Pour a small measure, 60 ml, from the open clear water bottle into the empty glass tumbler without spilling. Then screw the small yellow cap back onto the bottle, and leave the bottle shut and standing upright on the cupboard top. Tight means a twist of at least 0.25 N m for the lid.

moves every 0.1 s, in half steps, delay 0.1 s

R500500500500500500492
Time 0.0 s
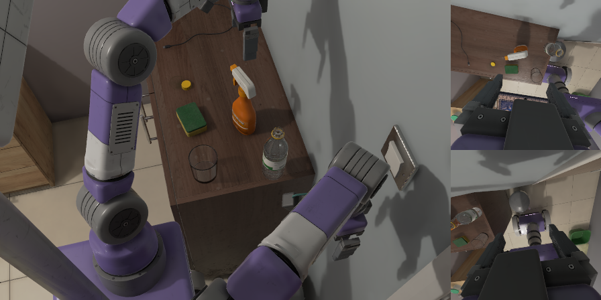C560 R547712330500600500523500403094e497647274 L508701438500600500523500403094e455650386

R500502502500498498500
R503506508501494496500
R506512517503488492500
R509518527504480485500
R512524535508476481500
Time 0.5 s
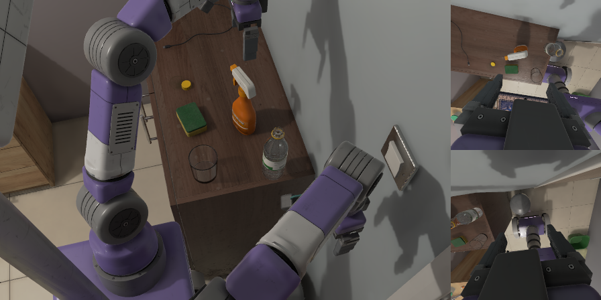C560 R548714332505600502529500404086e497647274 L508701438500600500523500403094e455650386

R513526539510472481500
R511528539509470479500
R509530541511472478500
R507530543514472480500
R507532543514472480500
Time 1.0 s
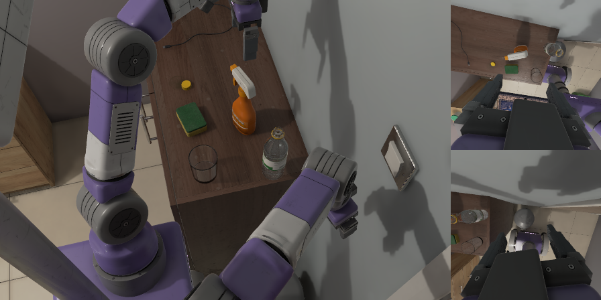C560 R551722343522597514553500415086e496647275 L508701438500600500523500403094e455650386

R505534544516472480500
R501534544516472482500
R499534544518472482500
R497536545518474482500
R495538545520474483500
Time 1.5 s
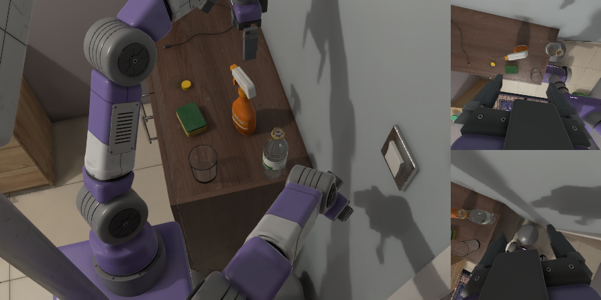C560 R551731355532588535574500432086e497648276 L508701438500600500523500403094e455650386

R494540547522474483500
R491542545522474485500
R487542546522474485500
R484544546525474487500
R480546549527474489500
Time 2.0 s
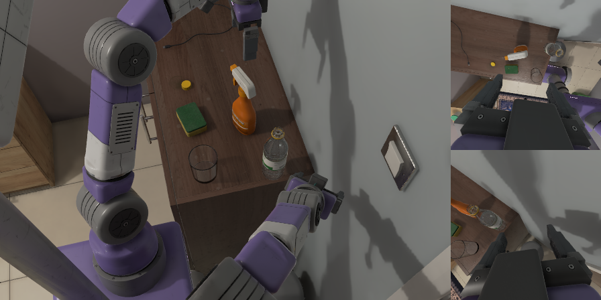C560 R549742368532574559588500452086e500651282 L508701438500600500523500403094e455650386

R478546547527476489500
R474548548527476489500
R470552548527478491500
R469554546529478492500
R465556547531478492500
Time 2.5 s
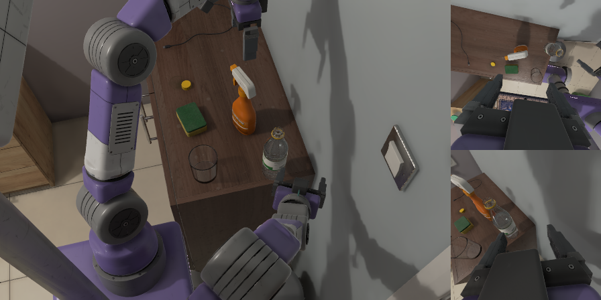C560 R541756381522553582596500473086e506661295 L508701438500600500523500403094e455650386

R459558547532478494500
R457558546530480494500
R459556541528484497500e526592547
R465546530524488497500
R474530519516490498500
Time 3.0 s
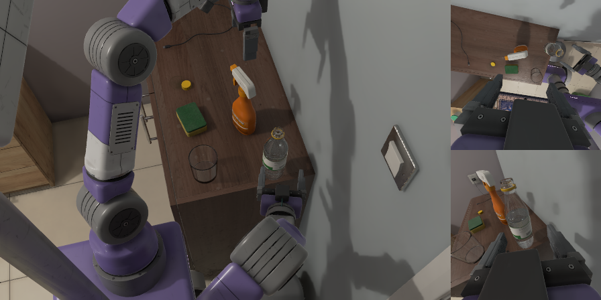C560 R531772392508528595600500491086e515684308 L508701438500600500523500403094e455650386

R487516510
R497506504502498500500
R498502502
hold
R500500500
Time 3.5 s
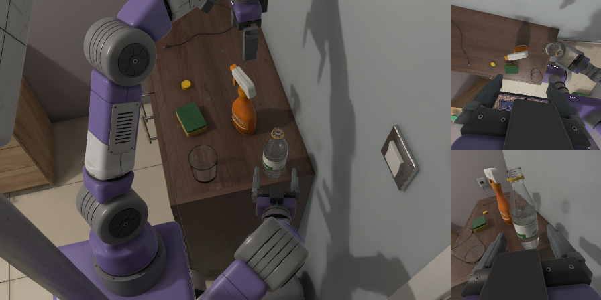C560 R528775394505523597600500495086e517691311 L508701438500600500523500403094e455650386

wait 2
R501500506
R500500514
R500504530
R502508546
R503510556
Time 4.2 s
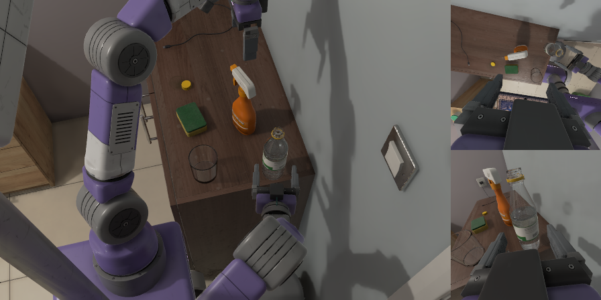C560 R528775398505523597600500495086e516693313 L508701438500600500523500403094e455650386

R503512558
R502512550
R501510540
R502506530
R501506522
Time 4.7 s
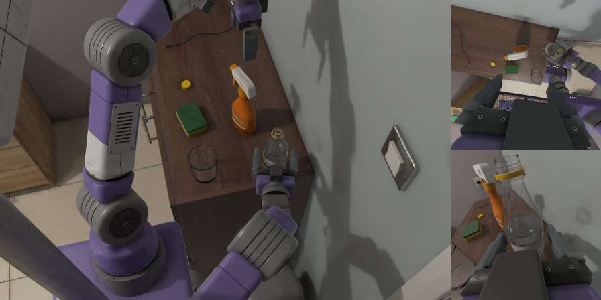C560 R529778412505523597600500495086e514700318 L508701438500600500523500403094e455650386

R502502514
R501502506
hold
R500500500500500500495
hold
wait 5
